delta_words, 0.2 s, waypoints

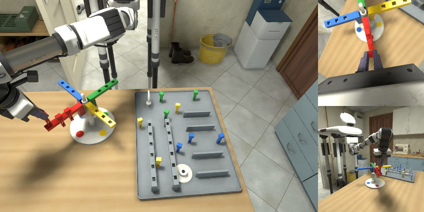R -338 530 380, 23 93 28, 76 0 -65, 14. Base. Camera 761, 4 78 63, 100 -5 0

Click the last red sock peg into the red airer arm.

R right 1 down 36 away 1 close 14 B500500500
